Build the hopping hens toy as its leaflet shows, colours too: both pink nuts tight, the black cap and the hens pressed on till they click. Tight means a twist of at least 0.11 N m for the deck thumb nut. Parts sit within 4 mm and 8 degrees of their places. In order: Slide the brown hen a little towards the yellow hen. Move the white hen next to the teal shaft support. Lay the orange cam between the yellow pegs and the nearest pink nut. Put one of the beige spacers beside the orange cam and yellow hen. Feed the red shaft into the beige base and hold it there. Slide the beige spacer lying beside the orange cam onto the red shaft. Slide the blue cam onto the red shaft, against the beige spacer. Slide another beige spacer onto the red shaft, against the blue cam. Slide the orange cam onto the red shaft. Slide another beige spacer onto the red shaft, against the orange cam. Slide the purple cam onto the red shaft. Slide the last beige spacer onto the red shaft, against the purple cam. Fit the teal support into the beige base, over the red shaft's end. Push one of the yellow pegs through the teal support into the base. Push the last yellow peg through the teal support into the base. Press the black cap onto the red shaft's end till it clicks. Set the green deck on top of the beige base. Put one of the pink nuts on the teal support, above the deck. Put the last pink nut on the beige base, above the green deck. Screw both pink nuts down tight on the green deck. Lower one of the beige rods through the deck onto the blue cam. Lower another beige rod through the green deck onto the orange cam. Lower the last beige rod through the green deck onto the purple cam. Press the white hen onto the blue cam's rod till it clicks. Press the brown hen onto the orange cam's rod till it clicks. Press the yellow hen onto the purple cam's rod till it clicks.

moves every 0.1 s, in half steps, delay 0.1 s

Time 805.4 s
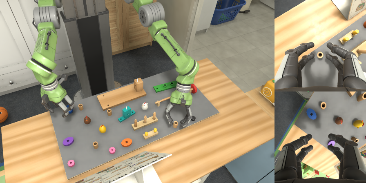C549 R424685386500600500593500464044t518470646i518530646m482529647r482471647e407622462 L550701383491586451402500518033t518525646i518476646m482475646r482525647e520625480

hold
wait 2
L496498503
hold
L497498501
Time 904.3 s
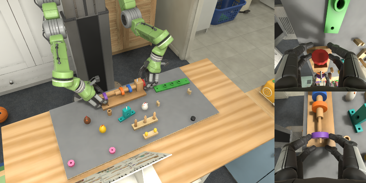C549 R462705419549583527544503410043t518470647i518529647m482521645r482480645e406645475 L517704446473595481540493409036t518526647i518474646m482470647r482530647e496656524

R530498517
R537500520t500508498i500489497m500499499r500501499
R532500517t500505499i500492499m500502500r500497500
R523498513
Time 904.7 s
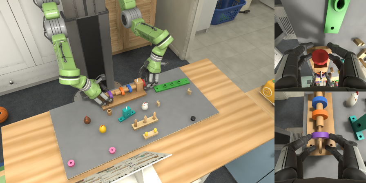C549 R468705422549583527544503410043t518470647i518529647m482520645r482480645e407645476 L517704446473595481540493409036t518526647i518474646m482470647r482530647e496656524

R512498508t500507498i500490498m500501500r500499500
Rm500499500r500501500
Ri500489498r500502500
Rt500508498i500488497m500498499r500502499
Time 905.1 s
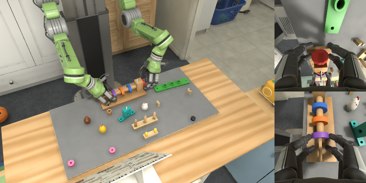C549 R472705424549583527544503410043t518470647i518530647m482521645r482478645e408645476 L517704446473595481540493409036t518526647i518474646m482470647r482530647e496656524

hold
Rm500499500r500501500
Rt500505499i500491498
Rt500502499i500497499
Rt500499500i500501500m500501500r500499500
Rt500499500i500501500m500502500r500498500
Rt500498500i500502500m500503500r500497500
Rt500498500i500502500m500504500r500497500
Rt500495500i500505500m500508500r500492500
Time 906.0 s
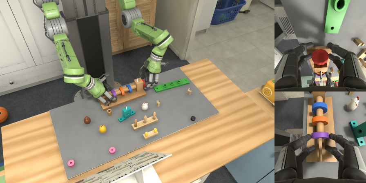C549 R471705424549583527544503410047t518468647i518531647m482521645r482479645e408645476 L517704446473595481540493409036t518526647i518474646m482470647r482530647e496656524

Rt500493500i500507500m500514501r500486501
Rt500495500i500505500
Rt500498500m500510502r500491502
Rm500508501
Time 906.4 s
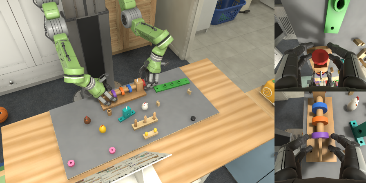C549 R471705424549583527544503410059t518462647i518537647m482532645r482467646e408645476 L517704446473595481540493409036t518526647i518474646m482470647r482530647e496656524

Rm500507501
Rm500507501r500499500
Rm500506501
Rm500506501
hold
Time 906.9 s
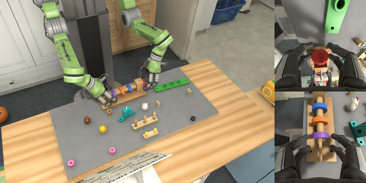C549 R471705424549583527544503410060t518462647i518538647m482538646r482462647e408645476 L517704446473595481540493409036t518526647i518474646m482470647r482530647e496656524

hold
R499482502t500506500i500494500m500496500r500506500
R500464500499502502500t500511500i500489500m500489500r500511500
R506454492494512513500t500512500i500488500r500512500
R510460485490524526500t500505500i500494500m500489500r500505500e509490504
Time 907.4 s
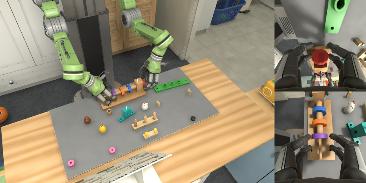C549 R471700423549584525542503409046t518470647i518531647m482533647r482469647e408644477 L517704446473595481540493409036t518526647i518474646m482470647r482530647e496656524

R512472475487534536500t500504500i500495500m500495500r500505500
R513488468487540540500t500503499i500495499m500496499r500505499
R515496465489540541500t500511497i500485495m500487496r500515495
R514502467493540543500t500501500i500499500m500499500r500501500
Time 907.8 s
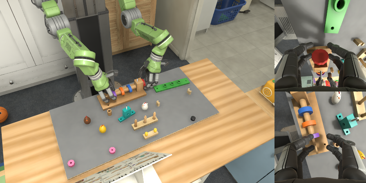C549 R474696417529595508518503402032t518476646i518524646m482525646r482476646e411642476 L517704446473595481540493409036t518526647i518474646m482470647r482530647e496656524

R512502466494540544500t500498501i500503501r500497501
R511504463497540543500i500507502
R511508463501540545500
R511512463505540545500
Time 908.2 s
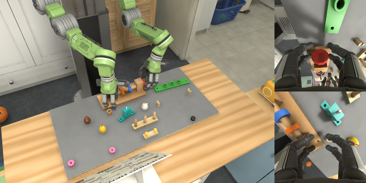C549 R475698409499600502488502401032t518476646i518523646m482524646r482476646e422636467 L517704446473595481540493409036t518526647i518474646m482470647r482530647e496656524

R509516462507538541500
R507518463507534537500e581456419 Le501498498
R504522473507526528500
R502526486504518515500
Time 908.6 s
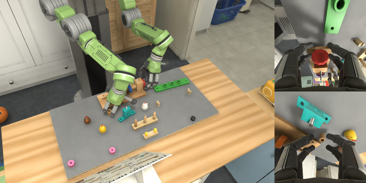C549 R476702402472595512463501407033t518476646i518524646m482524646r482476646e440626451 L517704446473595481540493409036t518526647i518474646m482470647r482530647e496656524

R501518494501508507500
R498508499e505520494 Le502498496
hold
R496502503
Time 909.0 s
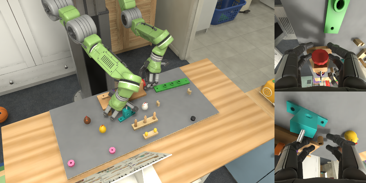C549 R477705400467593515457500410033t518476646i518524646m482524646r482476646e446624444 L517704446473595481540493409036t518526647i518474646m482470647r482530647e496655524

hold
hold
hold
hold
R497508501500502500500
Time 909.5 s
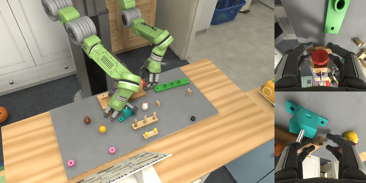C549 R477705400467593515458500409033t518476646i518524646m482524646r482476646e446626445 L517704446473595481540493409036t518526647i518474646m482470647r482530647e496655524

R497518501
R497520501
R497514501
R499506502
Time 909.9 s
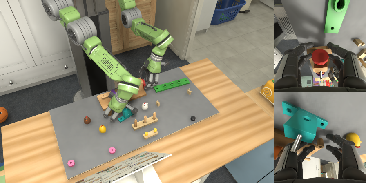C549 R477708400467593516457500410033t518476646i518524646m482524646r482476646e446626444 L517704446473595481540493409036t518526647i518474646m482470647r482530647e496655524

hold
hold
R496500503
hold
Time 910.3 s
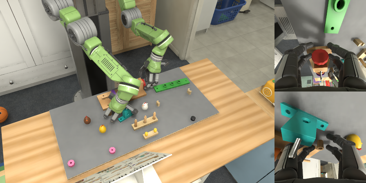C549 R477709400467593515457500410033t518476646i518525646m482524646r482476646e447626444 L517704446473595481540493409036t518526647i518474646m482470647r482530647e496655524

hold
Rt500505500i500496500m500495500r500505500
hold
Rt500505500i500495500
Rt500505500i500495500m500495500r500505500
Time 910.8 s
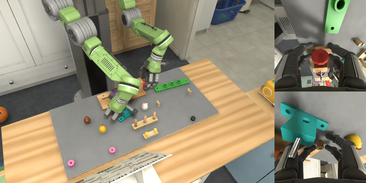C549 R477709400467593515457500410027t518479647i518522646m482520646r482480646e446626444 L517704446473594481540493409036t518526647i518474646m482470647r482530647e496655524

Rt500505500i500495500m500495500r500505500
R497500501t500506500i500495500m500495500
R497500501500500500500t500506500i500495500m500499500r500501500
Rt500506500i500495500m500501500r500499500
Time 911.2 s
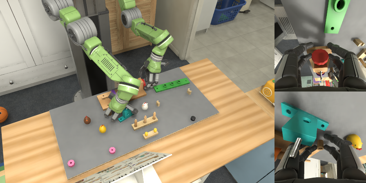C549 R477709400468593515457500410017t518484647i518517646m482517647r482483647e446626444 L517704446473594481540493409036t518526647i518474646m482470647r482530647e496655524

Rt500506499i500495500
Rt500507499i500495500
Rt500506499i500495500
Rt500505500i500495500m500499500r500501500
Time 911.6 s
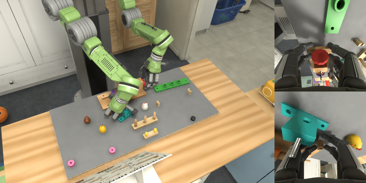C549 R477709400468593515457500410005t518490647i518511647m482518647r482482647e446626444 L517704446473594481540493409036t518526647i518474646m482470647r482530647e496655524

Rt500505500i500495500
Ri500494500
Rt500501499i500496498m500495498r500505498
Rt500504497i500491495m500490496r500510496
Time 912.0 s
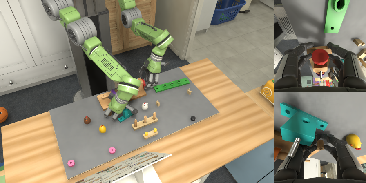C549 R477709400468593515457500410000t518495647i518509648m482518647r482482647e446626444 L517704446473595481540493409036t518526647i518474646m482470647r482530647e496655524

Rt500507496i500487493m500486495r500514495
Rt500508496i500488494m500486495
Rt500506497i500490496m500489496r500511496
Rm500489496
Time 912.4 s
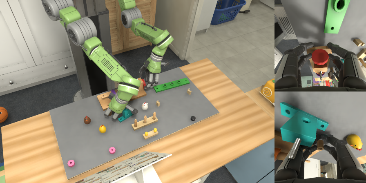C549 R477710400468593515457500410000t518495646i518507646m482516646r482484646e446626444 L517704446473594481540493409036t518526647i518474646m482470647r482530647e496655524

Rr500512496
Rt500507496i500489494m500487495r500513495
hold
R495498502
Rt500507497i500489495
hold
Rt500504498i500493497m500491497r500509497
Rt500501500i500498499m500496499r500504499
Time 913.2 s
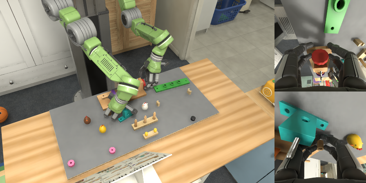C549 R476710400468593515457500410000t518495645i518507645m482516646r482484646e446627444 L517704446473595481540493409036t518526647i518474646m482470647r482530647e496655524

R499496502499498497500
R495480506496494489500t500501499i500498499
R486464511492488480500
R476460517489480468500
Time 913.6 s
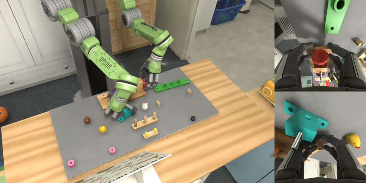C549 R476707400472595513459500409000t518494646i518507646m482516646r482483647e444628446 L517704446473594481540493409036t518526647i518474646m482469647r482530647e496655524

R470466521486474460500
R466474524487472454500i500497499
R467480522489472453500
R468484520492472452500
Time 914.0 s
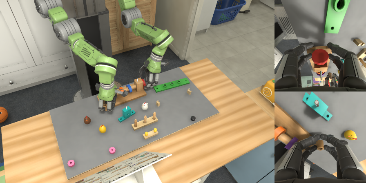C549 R471701404500600500477500403000t518494645i518507646m482516646r482483647e425639462 L517704446473594481540493409036t518526647i518474646m482470647r482530647e496655524

R469488518494472453500
R467492518497472452500
R465494517499472451500
R465496517502472450500t500503500i500496499
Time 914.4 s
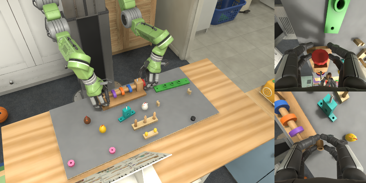C549 R466698408534594499497501400000t518494645i518507646m482516646r482483647e410645475 L517704446473594481540493409036t518526647i518474646m482470647r482530647e496655524

R466498515504472451500
R467500513506472452500
R468500511508472451500
R468502511510472452500
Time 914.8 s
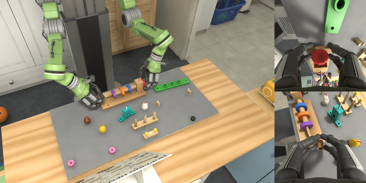C549 R460697411563577512517501402000t518494646i518507646m482516646r482483647e404648480 L517704446473594481540493409036t518526647i518474646m482470647r482530647e496655524

R471504510514472453500
R473504509515472454500
R476506508515474459500
R485508508513480468500
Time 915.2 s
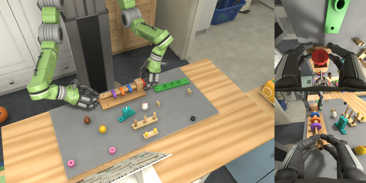C549 R455697414581550532537500407000t518495646i518507646m482516646r482483647e401649470 L517704446473595481540493409036t518526647i518474646m482470647r482530647e496655524

R494508508510488480500
R499506506505494489500
R500504504502496496500
hold
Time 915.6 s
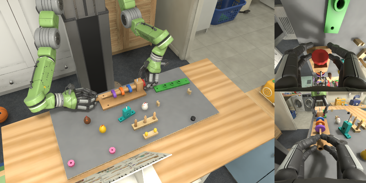C549 R453699415584536541544500410000t518495646i518507646m482516646r482483647e400648461 L517704446473595481540493409036t518526647i518474646m482470647r482530647e496655524

hold
hold
Rt500501498i500497498
hold
Rt500502499
Ri500497499
R501498503
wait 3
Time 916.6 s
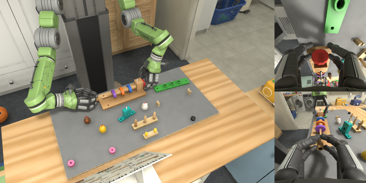C549 R454699415583537542545500411000t518494646i518508646m482516646r482483647e401648461 L517704446473595481540493409036t518526647i518474646m482470647r482530647e496655524

R508500506
R517502510501502498500
R521502512
R519498511
R522496510
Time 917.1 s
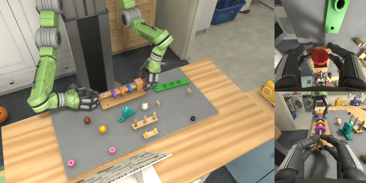C549 R456699416584536541544501410000t518494646i518508646m482516646r482483647e401649462 L517704446473595481540493409036t518526647i518474646m482470647r482530647e496655524

R523498513
R524498514
R524498514
R524498514
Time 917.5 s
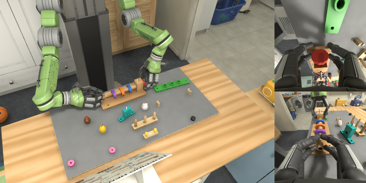C549 R461699419584536541544500410000t518494646i518508646m482516646r482483647e403649465 L517704446473595481540493409036t518526647i518474646m482470647r482530647e496655524

R524500514
R523498513
R519498511
R517498510
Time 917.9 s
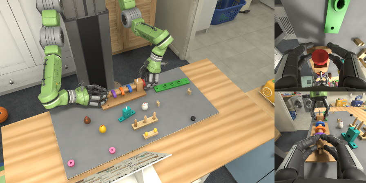C549 R466699421584536541544500410000t518494646i518508646m482516646r482483647e404650467 L517704446473595481540493409036t518526647i518474646m482470647r482530647e496655524

R515500510
R512500508
hold
hold
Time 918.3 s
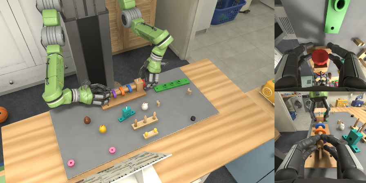C549 R470699423584536541544500410000t518494646i518508646m482516646r482483647e405650468 L517704446473595481540493409036t518526647i518474646m482470647r482530647e496655524

hold
R499498502t500500499i500498499m500496499r500504499
Rt500493500i500506500m500501499r500499499
Rt500484501i500514501m500506500r500494500
Rt500483501i500516501m500508500r500493500
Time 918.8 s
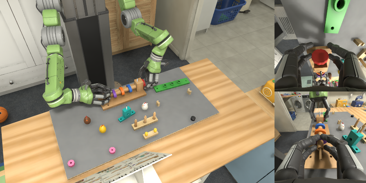C549 R470699423584536541544500410000t518493646i518508646m482517646r482483647e405650468 L517704446473595481540493409036t518526647i518474646m482470647r482530647e496655524

Ri500512501r500493501
Rr500497500
hold
hold
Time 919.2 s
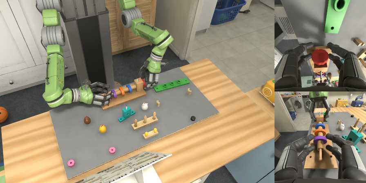C549 R470699423584536541544500410032t518476647i518523647m482524646r482476647e405650468 L517704446473595481540493409036t518526647i518474646m482470647r482530647e496655524

hold
hold
R499480502t500495500i500506500m500505500r500494500
R501462498499502502500t500490500i500510500m500509500r500490500
R512456484495516511500
